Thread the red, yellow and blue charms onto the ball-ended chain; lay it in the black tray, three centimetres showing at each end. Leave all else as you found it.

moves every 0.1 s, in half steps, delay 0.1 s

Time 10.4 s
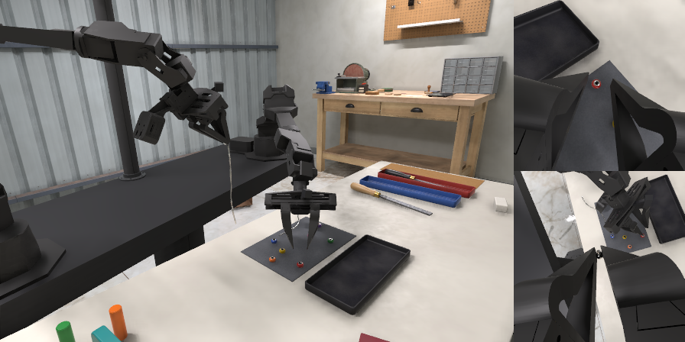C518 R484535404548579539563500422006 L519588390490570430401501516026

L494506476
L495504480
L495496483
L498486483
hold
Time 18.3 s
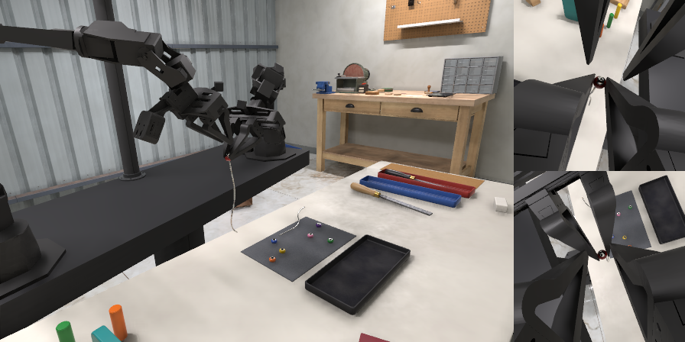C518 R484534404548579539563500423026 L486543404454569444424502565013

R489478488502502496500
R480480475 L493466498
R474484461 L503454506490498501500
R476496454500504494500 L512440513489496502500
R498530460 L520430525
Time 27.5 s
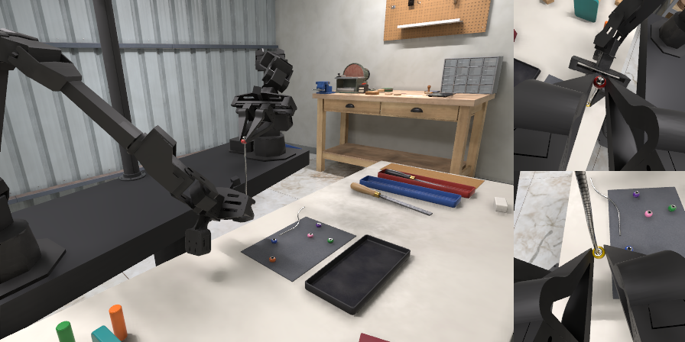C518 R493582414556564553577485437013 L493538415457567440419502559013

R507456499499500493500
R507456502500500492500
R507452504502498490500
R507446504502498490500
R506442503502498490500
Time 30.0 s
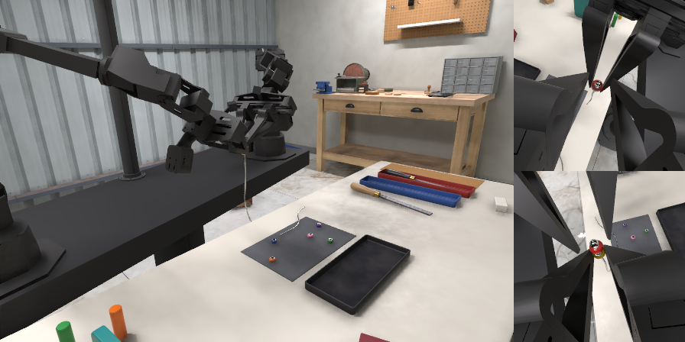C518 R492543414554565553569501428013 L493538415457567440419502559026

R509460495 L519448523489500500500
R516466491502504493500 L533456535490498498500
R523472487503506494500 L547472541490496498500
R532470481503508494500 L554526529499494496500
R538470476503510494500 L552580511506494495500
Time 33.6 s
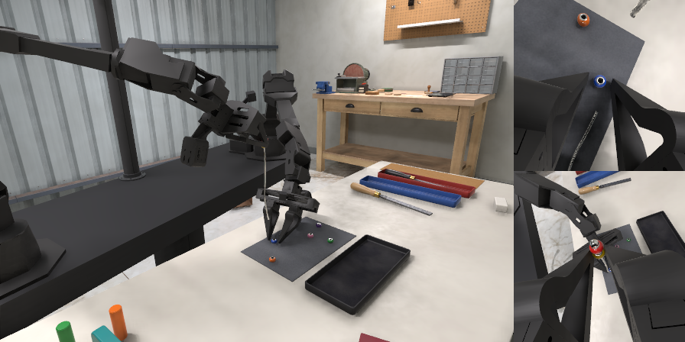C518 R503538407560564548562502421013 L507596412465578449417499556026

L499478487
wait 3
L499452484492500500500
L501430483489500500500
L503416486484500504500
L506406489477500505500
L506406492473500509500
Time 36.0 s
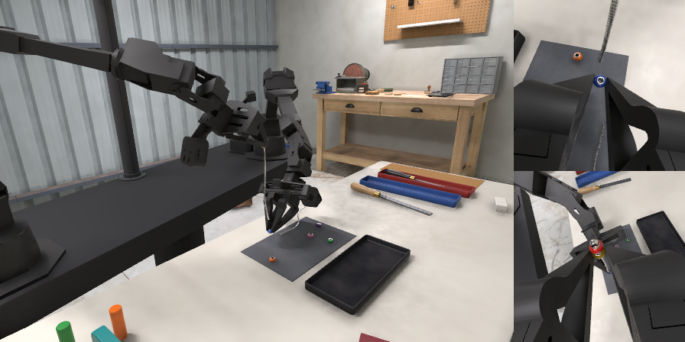C518 R503538407560564548562502421013 L505587409458570442434521572013

L502428482
L499428484487502498500
hold
hold
hold
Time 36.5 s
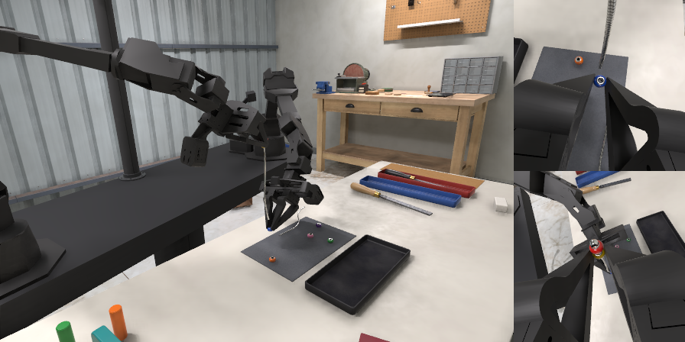C518 R503538407560564548562502421013 L505586408459571443436522574013

L501434483
hold
L501430480484500501500
L499426479482500501500
L498422477480500502500
L498420477480500502500
L499422482
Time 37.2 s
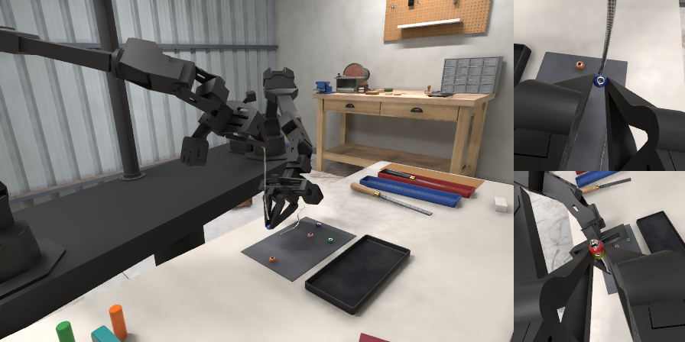C518 R503538407560564548562502421013 L504584407458569441436524573013

L500424486
L503426489489498500500
L503426492
L503430494490500498500
L503430494
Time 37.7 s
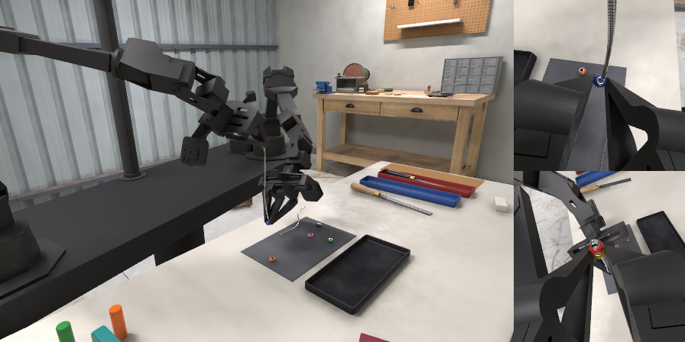C518 R503538407560564548562502421013 L504581407457567440436524573013

L503434494492500497500
L504436493
L502434493490500498500
L497430491486502500500
L493422490484504501500
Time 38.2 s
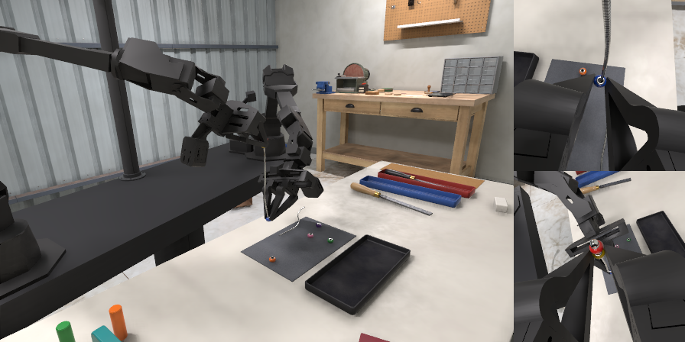C518 R503538407560564548562502421013 L504579408458568440437525573013

L493420490483504502500
L495418491
L499418493
L502424493
hold
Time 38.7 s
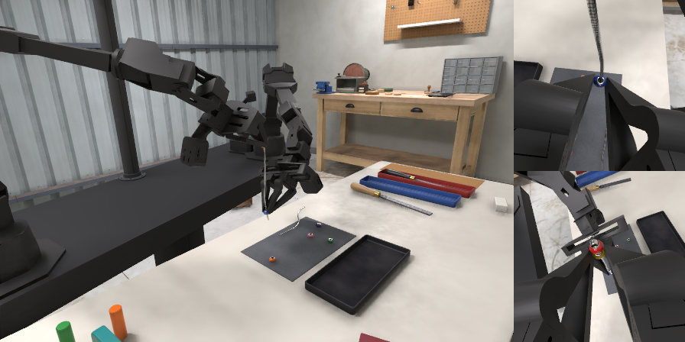C518 R503538407560564548562502421013 L503575407455566439438526574013

hold
hold
R500472497503500489500 L506428495491494505500
R497470494506502486500 L509414497493490510500
R497472491513502479500 L511382500494484520500
R498470489518504472500 L513352502495478527500
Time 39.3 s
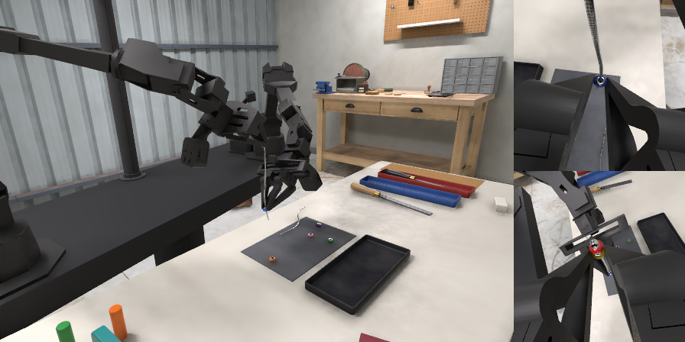C518 R503538408560563549563501422013 L503573408455565439436524573013

R498468489522504468500 L514328500496474534500
R499470490525504468500 L511318500495474535500
R497478491523504472500 L508328500492478529500
R500488492520504478500 L506342500491482522500
R500488492517504484500 L504370502
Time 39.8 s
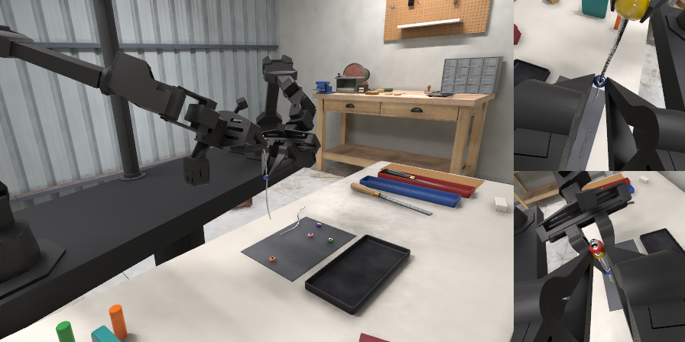C518 R502538407569546556563500423013 L504554409452559435422506563013

R502488493512502489510 L504394502
R502488493507502493509
R502490493504502496500 L506428500
hold
R502488496
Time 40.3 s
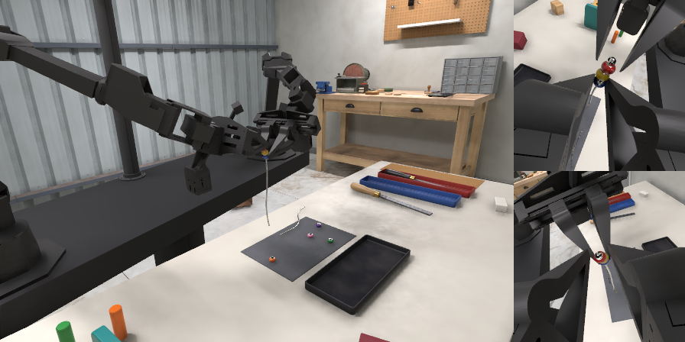C518 R502538407572538559563502422022 L504545409452556433419501559013

R506482497502500496500
R510474502
R513470505
R514466506
hold
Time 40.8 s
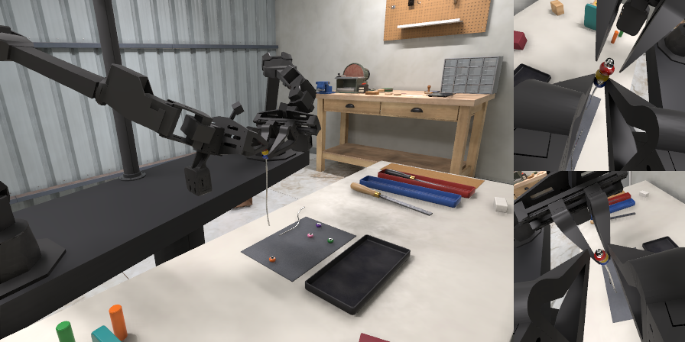C518 R502538407572537559563502422022 L504545409452556433419501559013

R508474509
hold
hold
hold
hold
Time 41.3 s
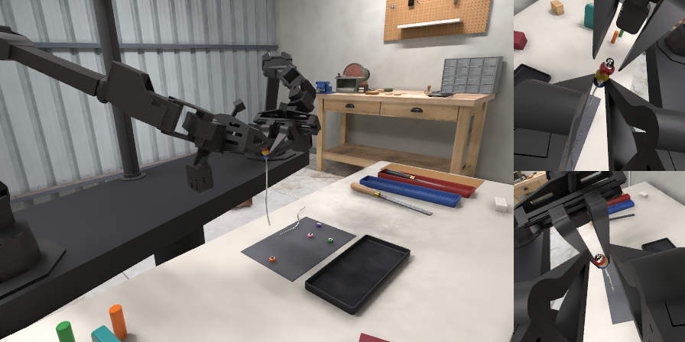C518 R503537407572537559562502422022 L504545409452556433419501559013

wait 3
R503488509 L504446502490498501500
R498496510500500497500 L503458500492500500500
R497500511 L503460500
hold
hold
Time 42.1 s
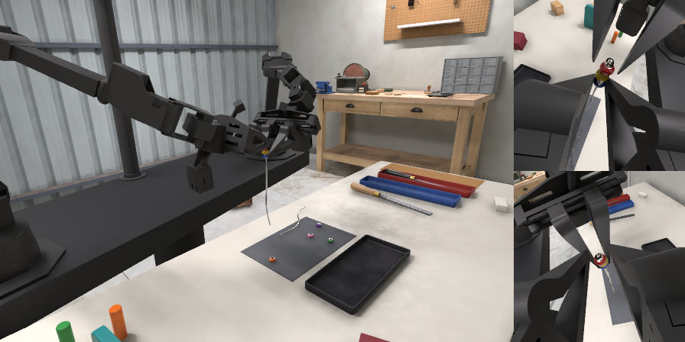C518 R503538407572537558562502422022 L504545409451556433420501559013

hold
R500484506502500496500
R501476504502500493500
hold
R501476504502500493500
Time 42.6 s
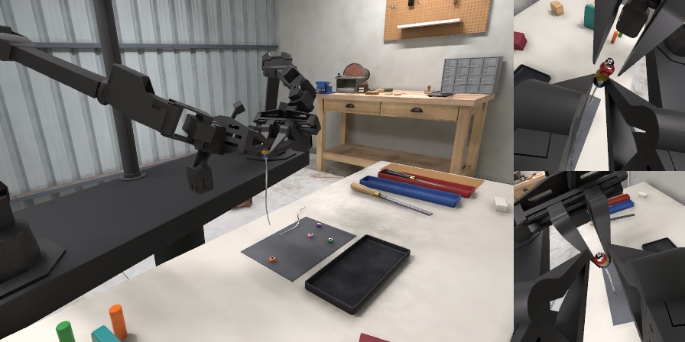C518 R503538407573537558562502421022 L504544409451556433420501559013

hold
hold
R498478504502500493478
R500476503
hold
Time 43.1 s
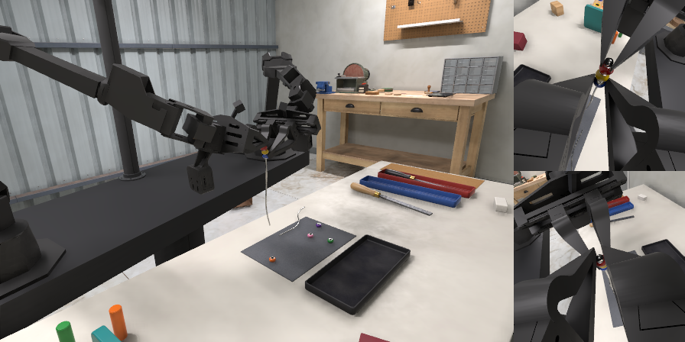C518 R503537407573536558561502421007 L504544409451556433420501559013

hold
hold
R508478503 L514470498494496500500
R520478501502502496500 L524478494496492501500
R535478500500502497500 L543484490497488500500
R551478499500504497500 L560488488497484500500
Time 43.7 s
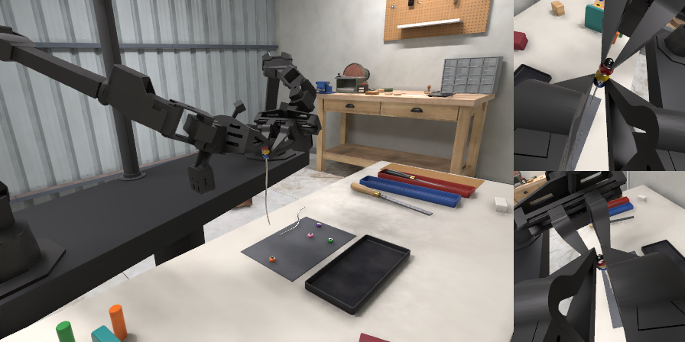C518 R504537407574536558561502421006 L505544409452556433419501558013

R567480498497504497500 L578494487499478499500
R579480497497506497500 L594492483499474499500
R592480493496506498500 L610496479500470497500
R601480490496508498500 L621500477500468497500
R605478489496508498500 L627502477500466494500
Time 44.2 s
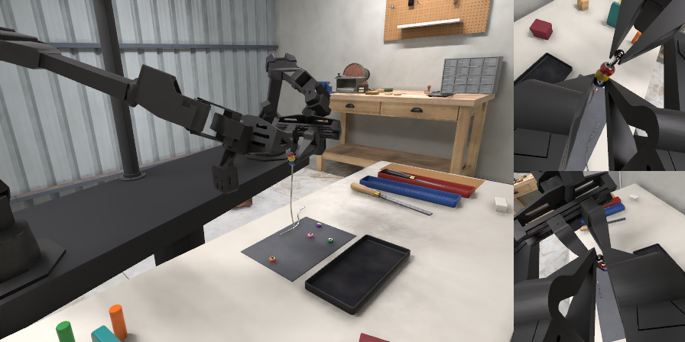C518 R517538405575539554558503418006 L519549407462559429411499546013

R606478490496508498500 L628500478500466494500
R608476492496506498500 L627500480500466494500
R606476493496506498500 L624500480502468496500
R603476493494506497500 L624502480502468496500
R601476493493506498500 L621506482502468496500
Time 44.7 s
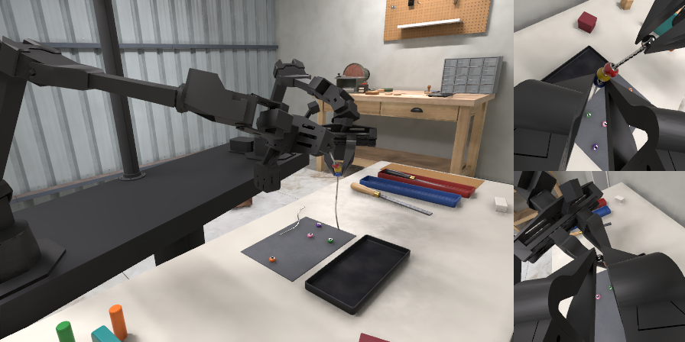C518 R538540402576543549552504415006 L542555403479564426403499526013

R592480496493504498500 L611508486502472496500
R581486495493504498500 L597510486502476496500
R564496498493502498500 L578512487503480494500
R550504497493502501500 L560516488503484494500
R529520492493502504500 L530520485502490496500
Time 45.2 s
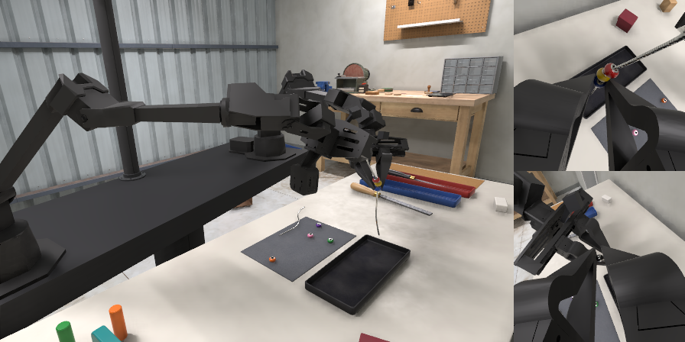C518 R554544399576548544548503412006 L560563401493568427400499509013

R510530485491502508500 L505524482500496497500
R491518476491502508500 L485532481500498497500
R478498468488502508500 L471536478
R469500458488502511500 L458536470493500498500
R461496446487502512500 L449538466
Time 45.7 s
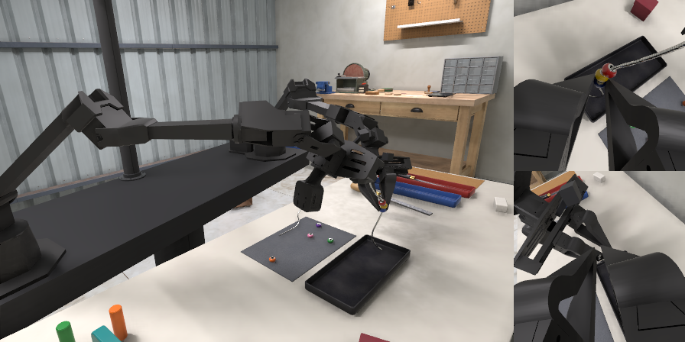C518 R554556396571558540548502412006 L561574399496571430400500505013

R456492442485502514500 L444540464490500501500
R454498439485502517500 L443536460487500501500
R455502443485500517500 L445526459484500501500
R458500449485500517500 L450516456483500499500
R465492456487502512500 L459508462
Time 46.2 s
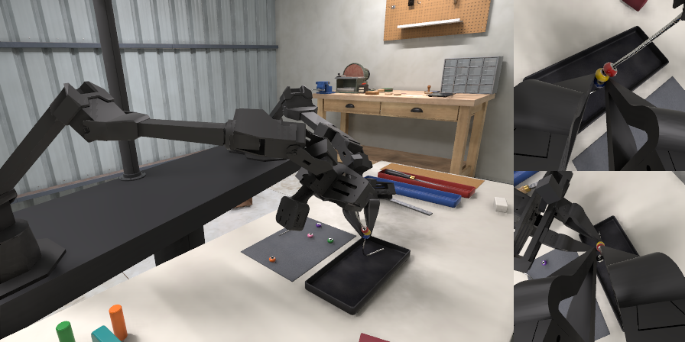C518 R545567387560572534548502412006 L552586393496568426400499505013

R470482462488502508500 L467500465487500498500
R480472470491502503500 L475488471487500498500
R487464477494502500500 L484480477
R495458483 L491474481
hold
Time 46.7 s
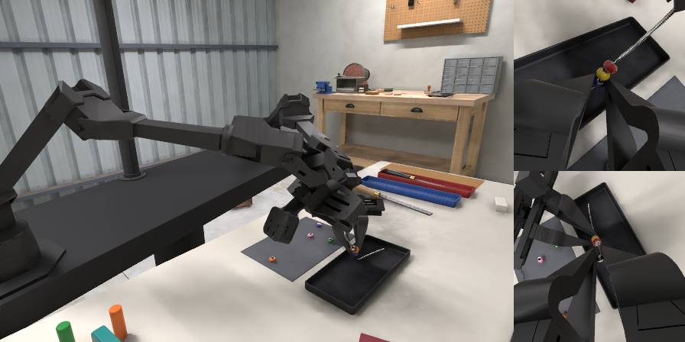C518 R539574382551580530548501412006 L546592389496565424400500505013

R503446489
hold
R505444490 L496464487492500500513
hold
hold
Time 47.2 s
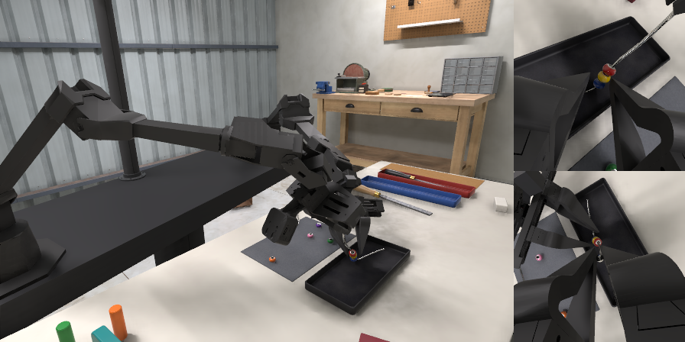C518 R539574382551581530548502412006 L546592389496565424400499505026

L498466489
L499462490492500497500
R505450487499502490500 L503440494490500495500
R501458483497502491500 L506418503
R495474474496504493500 L505388514492504494500
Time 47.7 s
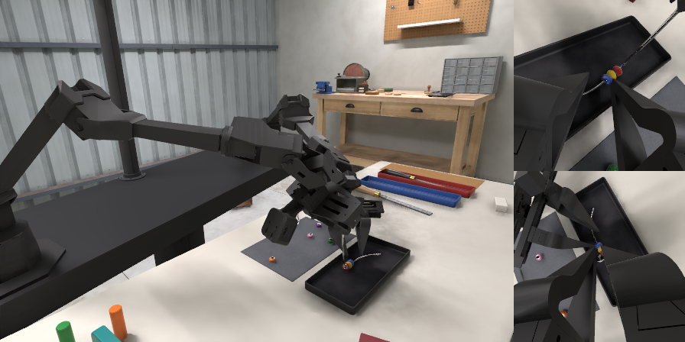C518 R539574382551581529548502412006 L546594389496565424400499505026

R487490466495506494500 L509356524492508494500
R481504460495508494500 L507338540499516493500
R477512455494508497500 L505330555507526493500
R477520455494508497500 L501316568512536492500
R480524458496508498500 L498310574514540489500
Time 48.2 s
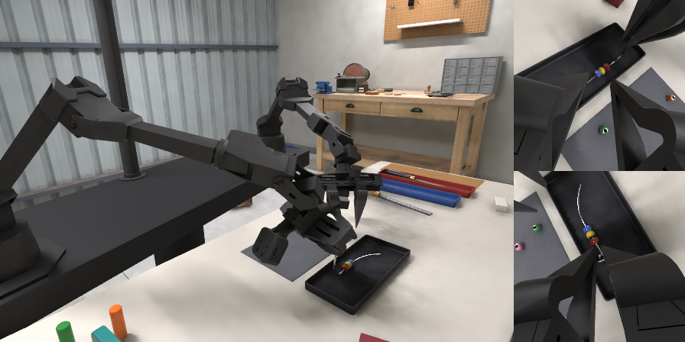C518 R534584377549583526545501411006 L545578397489570429401501516026

R483524464497508497500 L497328564512536489500
R487522471499506499500 L497354547506528492500
R491514478 L498386527499518493500
R496502484
R500496489
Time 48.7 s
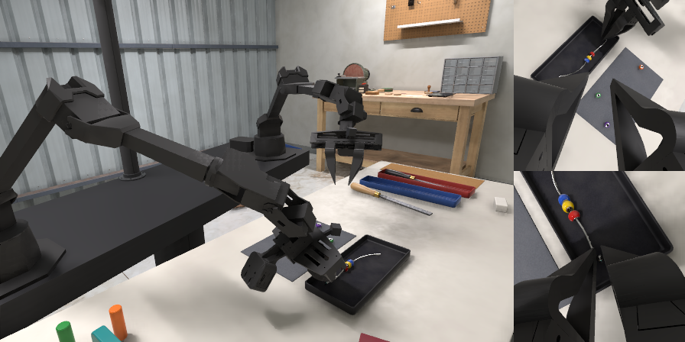C518 R530593372548585523542501409006 L543561408478578442407500536026

R503492492500500497511
hold
hold
hold
R506478492
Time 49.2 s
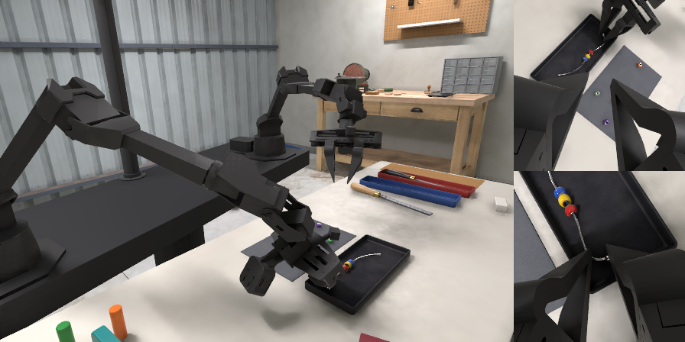C518 R529594372547585523542501409017 L543560408477579443407500537026

R505458490499502493500
R503434489499502490500
R493410487
R482386487499500487509
R466364491500500486500
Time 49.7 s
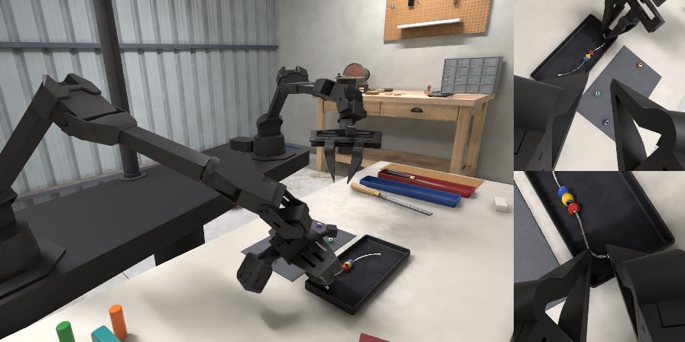C518 R528591372547585523542502409017 L543560408477579443407500537026

R451354497502500484500
R439346502502500484500
R436346508503500483500
R443364510
R457390507502502487500
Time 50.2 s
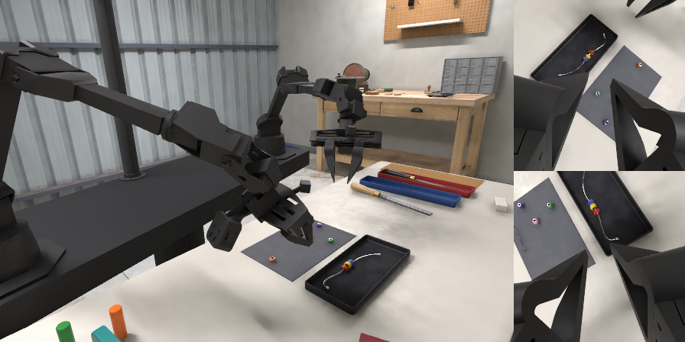C518 R517570373551582525543501410026 L543560408477579443407500537026

R474422502
R487446498500502492500
hold
R499462496
hold
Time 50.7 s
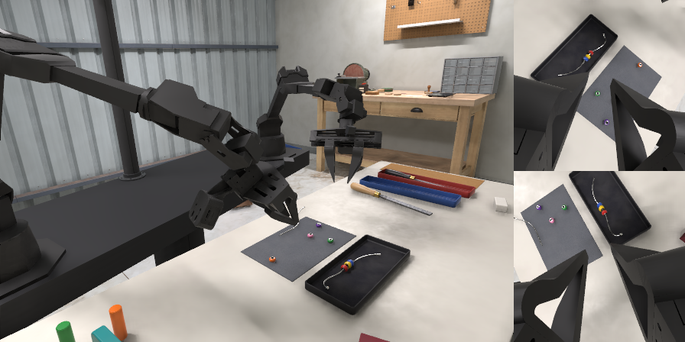C518 R512563374552581526543501410026 L543560408477579443407500537026

hold
hold
hold
hold
hold
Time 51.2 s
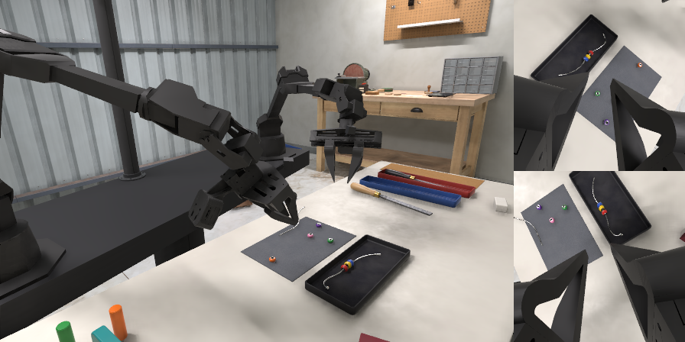C518 R512563374552581526543501410026 L543560408477579443407500537026

hold
